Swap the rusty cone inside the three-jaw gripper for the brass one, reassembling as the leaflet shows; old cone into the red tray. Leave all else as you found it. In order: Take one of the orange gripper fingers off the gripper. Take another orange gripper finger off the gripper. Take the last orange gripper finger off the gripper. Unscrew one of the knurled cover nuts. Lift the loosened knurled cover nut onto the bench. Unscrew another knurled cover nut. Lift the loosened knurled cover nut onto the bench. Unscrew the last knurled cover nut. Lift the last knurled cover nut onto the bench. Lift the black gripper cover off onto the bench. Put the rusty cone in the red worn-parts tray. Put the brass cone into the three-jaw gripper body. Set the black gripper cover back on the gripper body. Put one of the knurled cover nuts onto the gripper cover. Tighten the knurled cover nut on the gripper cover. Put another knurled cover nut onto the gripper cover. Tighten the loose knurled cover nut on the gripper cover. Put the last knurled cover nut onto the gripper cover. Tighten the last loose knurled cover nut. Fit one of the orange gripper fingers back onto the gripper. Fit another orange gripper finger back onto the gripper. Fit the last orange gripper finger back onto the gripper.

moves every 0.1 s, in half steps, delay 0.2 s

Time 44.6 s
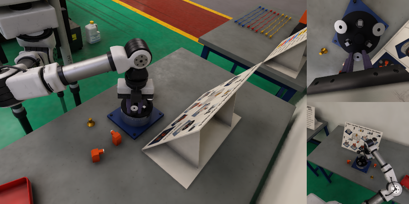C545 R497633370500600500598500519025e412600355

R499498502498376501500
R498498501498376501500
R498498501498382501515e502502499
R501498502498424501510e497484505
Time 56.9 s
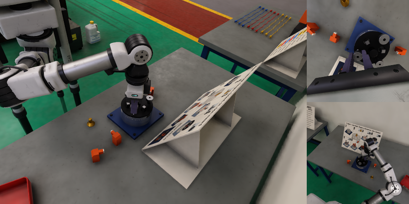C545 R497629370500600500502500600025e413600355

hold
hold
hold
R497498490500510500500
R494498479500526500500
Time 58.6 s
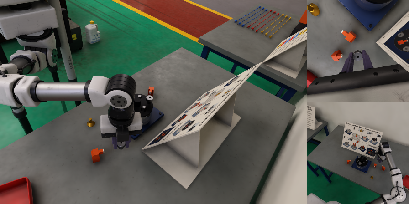C545 R489640339500600500598500520025e402599354

R487530448499566498500
R491528463498546499500
R494524481498524501500
R498518494500508500514
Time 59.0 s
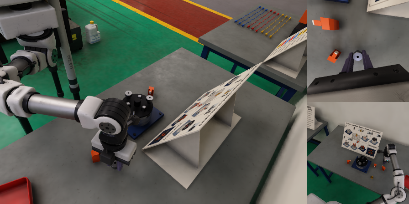C545 R486647324500600501591500458025e401601353

R500512500
hold
hold
hold
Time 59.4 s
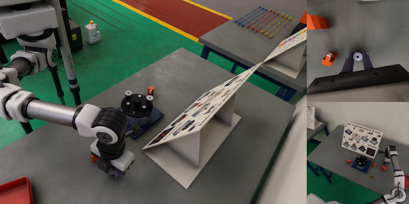C545 R485650321500600500585500448025e401602352

hold
hold
hold
hold
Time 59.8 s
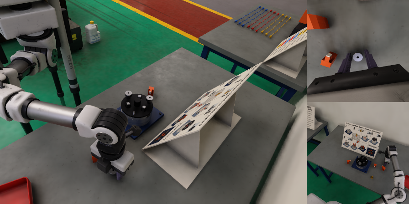C545 R485651321500600500586500448039e401602352

R500486500
R500472500
R501452504500502500500
R501440510500508500500
R501446527500526500500
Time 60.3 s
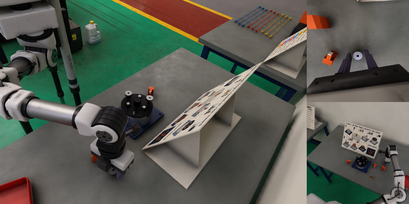C545 R485648321500600500586500448039e401601353

R503462547500546500500
R504474565500562500500
R506478579500574500500e488474510
R508478585500580500500e492482507
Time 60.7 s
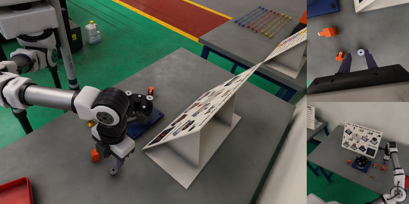C545 R485638327500600500575500434039e401595355

R508480585502582499500e497492503
R507480583502582499500e499492504
R505480584502582499500e505494503
R505478584500582500500e506492505
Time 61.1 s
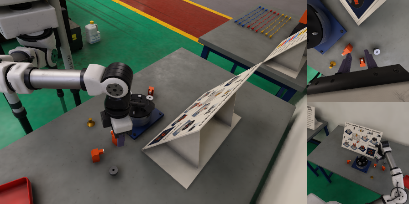C545 R487633343500600500530500405039e399591357

R506480586502582499500e511494503
R508480585502582499500e514490506
R507480583502580499500e518490505
R507480583500580500500e521488508
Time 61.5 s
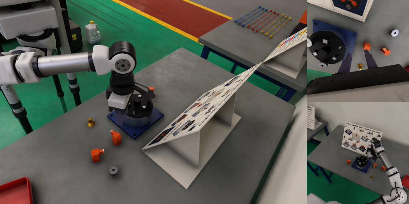C545 R488629361500600500472500404039e400589357

R507480583500580500500e526496505
R506484577502574499500e527494507
R504490565502564499500e525502501
R503500547502548499500e521504500
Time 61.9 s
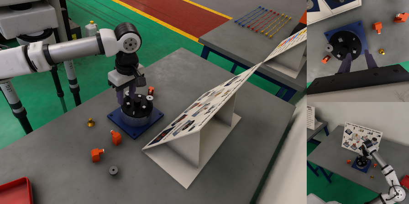C545 R490625378500600499424500435039e404587359

R503508530500532500500e513502501
R502508514500516500500e505498503
R502504506
R500502500
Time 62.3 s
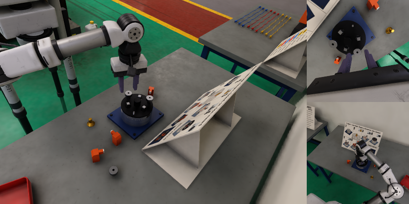C545 R491624389500600500406500466039e408587359

hold
hold
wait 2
R500504500500516500500
R500506500500532500500e501506498
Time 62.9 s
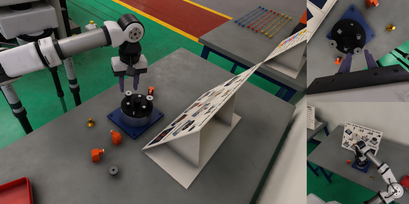C545 R491625389500600500405500468039e408587359

R500510500500550500500e502514493
R500514500502560499500e499506496
R499522498502546499500
R499528498500524500500
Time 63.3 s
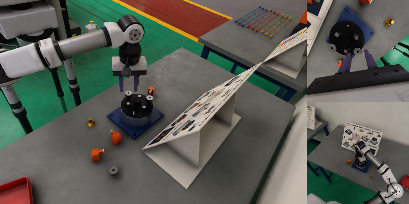C545 R491626389500600500401500488039e408588359

R500530500500510500500
R501526502500502500475
R500514500
hold
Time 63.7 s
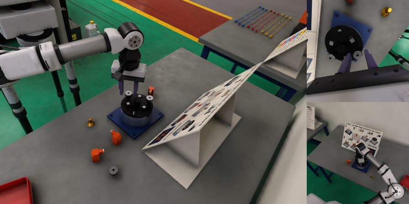C545 R491631389500600500401500511039e407588358

R500500500500500500500
hold
hold
hold
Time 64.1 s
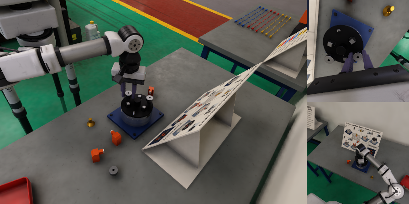C545 R491633389500600500401500510026e407589358

hold
R498500501500454500500
R498500501500408500500
R498500501498384501500
R498500501498382501500
R498500501499380502500e512530490
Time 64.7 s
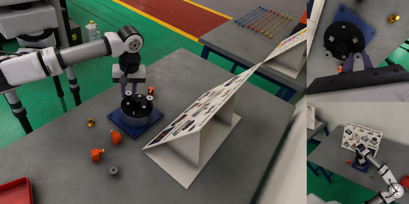C545 R491633389500600500402500480026e408593357

R498500501501380502500e509518495
R498500501499382502500e504504499
R498500501498382501500e502502499
R498500501498382501500e498498501
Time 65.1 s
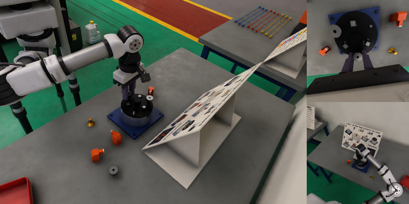C545 R491633389500600500441500419026e411599355

R498500501499382502500e500500500
R498500501499382502500e497490503
R498498501498382501500e500500500
R498500501498382501500e498496501
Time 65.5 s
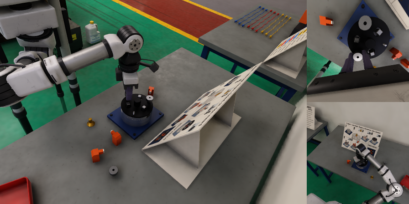C545 R491633389500600500530500405026e411599354

R500498500498380501500e502504499
R500500500498382501500e501496502
R500498500498382501500e504506499
R498500501498382501500e498496501
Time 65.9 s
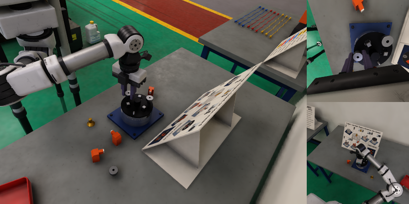C545 R491633389500600500591500459026e411599355

R498498501500382500500e499504498
R498498501500384500500e496494501
R500498500500382500500e502504499
R498500501498382501500e499494502
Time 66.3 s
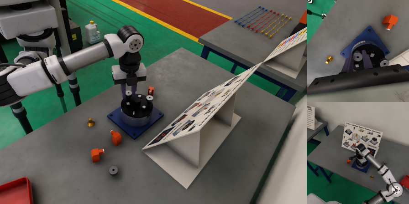C545 R491633389500600500591500541026e411599355

R500498500498382501500
R498498501498384501500e507514496
R498498501499390502515e502502499
R498500501499428502509
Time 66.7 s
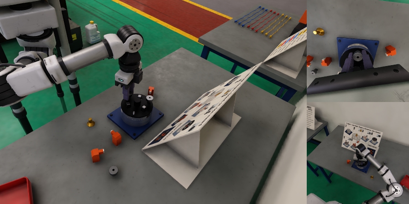C545 R491633389501600500530500595026e411600354

hold
hold
hold
hold
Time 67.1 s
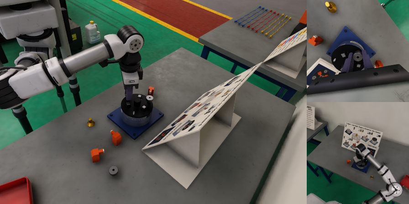C545 R491633389500600500478500598028e412601354

R502500499500508500500
R502500499500550500500e489478505
R500500500500596500500
R498498501500620500500
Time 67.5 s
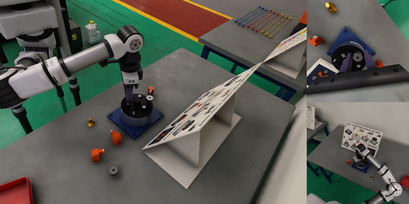C545 R491633389500600500479500598035e412601354

R500498500501624498500
R500500500501626498500e488474510
R500500500502626499500e493486506
R500502500502624499500e499496502
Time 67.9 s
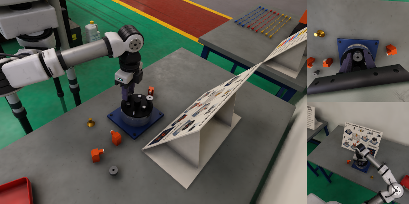C545 R491633389500600500554500584035e408592357

R500500500500624500500e503506497
R500500500500626500500e502502499
R500500500500626500500e500500500
R500500500500626500500e500500500
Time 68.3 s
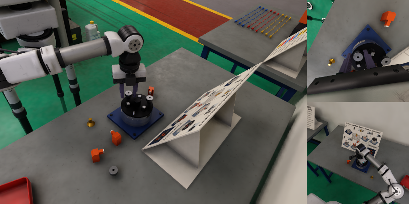C545 R491633389500600500599500511035e408591358

R500500500499626498500e498498501
R500500500499626498500e501506498
R500500500501626498500e499502498
R500500500502624499500e500500500
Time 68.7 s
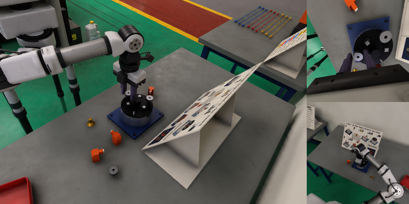C545 R491633389500600500570500429035e408590358

R500500500500624500500e500500500
R500500500500626500500e499494502
R500500500500626500500e500498500
R500500500502626499500e499504498
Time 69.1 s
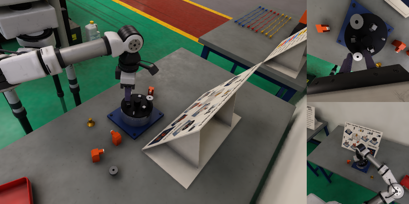C545 R491633389500600500500500400035e408591357

R502500499501626498500e500502500
R500500500500626500500e500502500
R498500501500624500500e499494502
R500500500500624500500e500500500
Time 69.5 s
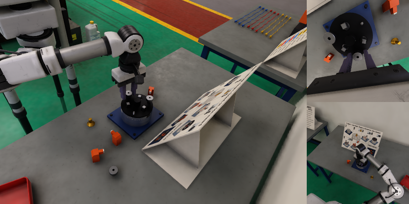C545 R491633389500600501422500438035e408591357

R500500500500626500500e495486506
R500500500502626499500e497490505
R500500500500618500479e495486506
R500500500500576500500
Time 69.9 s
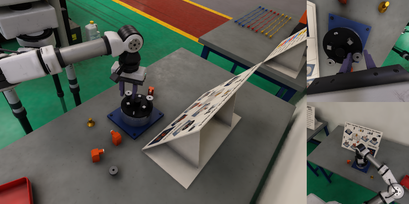C545 R491633389500600500406500533035e407590358

R500500500500530500500
R500500500
hold
hold
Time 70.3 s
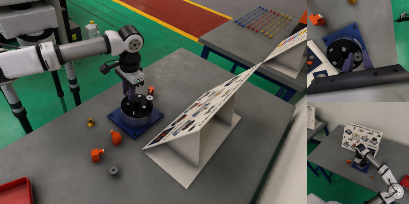C545 R491633389500600500438500579026e407587359

R500500500500450500500
R500500500500400500500
R500500500500376500500e521554479
R500500500500374500500
R498500501500374500500e515540487
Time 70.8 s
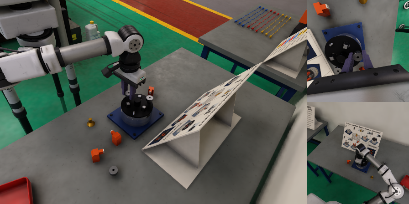C545 R491633389500600500416500554026e408591357

R498500501498376501500e509518495
R498500501498376501500e504506499
R498500501498374501500e502502499
R498500501499374502500e499492502
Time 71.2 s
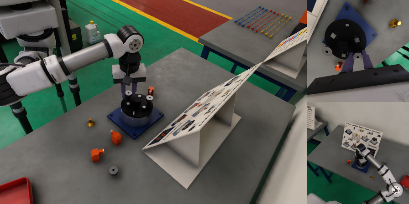C545 R491633389500600500405500468026e411599355

R498500501499374502500e502498501
R498500501499374502500e499494502
R498500501498374501500e502504499
R498500501498376501500e498496501
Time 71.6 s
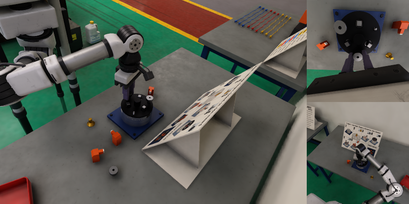C545 R491633389500600500466500406026e411599355

R498498501498376501500e500498500
R498500501498374501500e499494502
R498498501498374501500e499492502
R498500501498374501500e500498500
